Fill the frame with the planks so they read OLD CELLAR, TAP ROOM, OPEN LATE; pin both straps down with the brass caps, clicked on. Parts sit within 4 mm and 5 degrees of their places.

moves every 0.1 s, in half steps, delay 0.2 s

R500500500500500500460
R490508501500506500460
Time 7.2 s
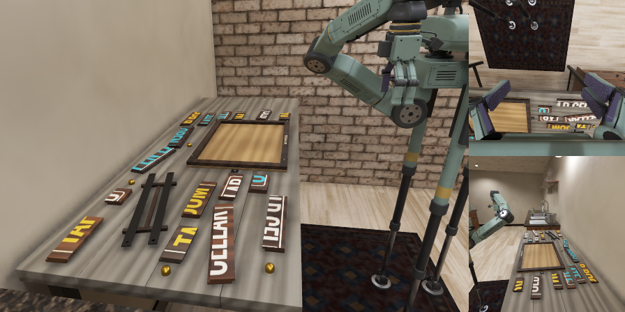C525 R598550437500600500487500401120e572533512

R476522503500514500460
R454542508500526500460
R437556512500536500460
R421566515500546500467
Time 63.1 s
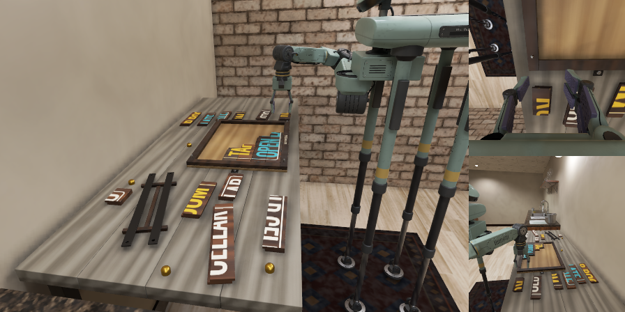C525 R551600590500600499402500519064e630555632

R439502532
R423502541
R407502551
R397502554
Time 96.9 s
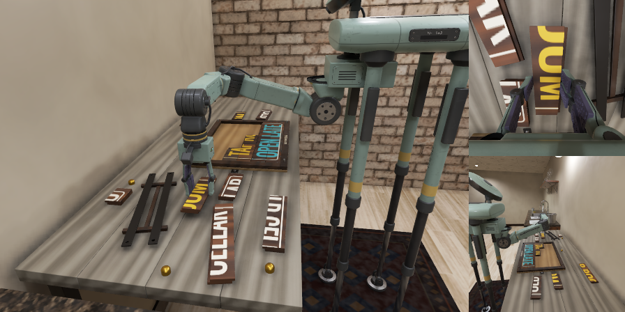C525 R474606435500600500402500520048e495552523

R531476591
R539488609
R543496621
R544500625
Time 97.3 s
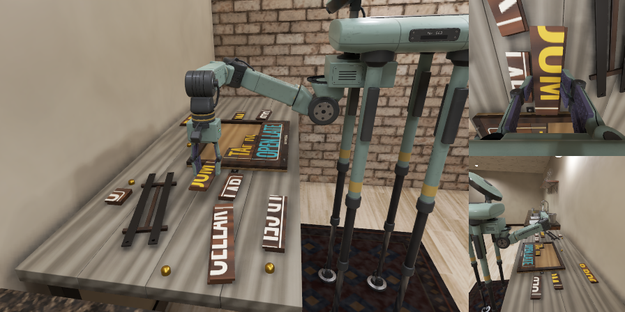C525 R479600449499600499402499520048e497548535

R544502625
R545500626501498497500
R545500626
R545500626
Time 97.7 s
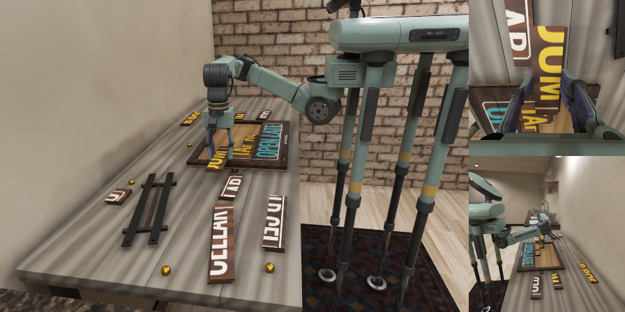C525 R489600478499600499402499519048e508547567

R545502628e583528610
R545500626e590534604
R545500626e601540598
R544500625e610538587
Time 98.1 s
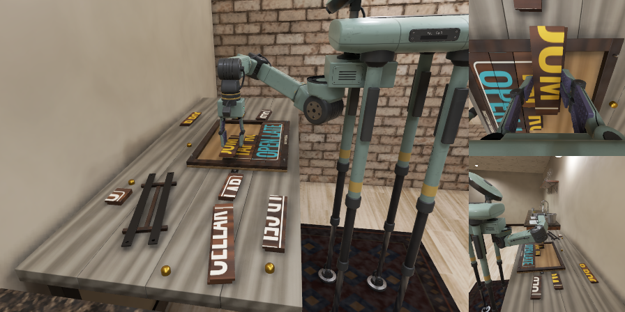C525 R498600504499600499402500519048e525553590

R544502625e634514579
R545500628e653498567
R544500625502498499500e658494548
R544500625e663494532
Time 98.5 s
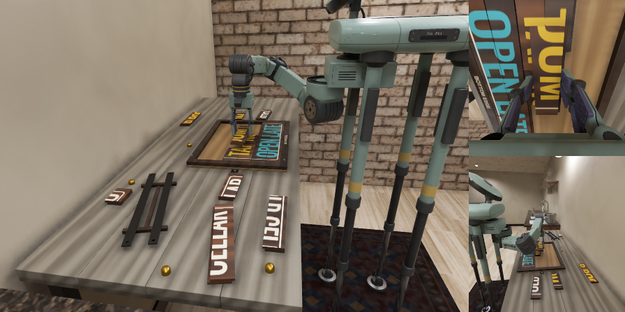C525 R506600527500600499402500519048e544557603

R542500625e657500517
R541504615e644498503
R534510598e614506495
R525516572e576512495
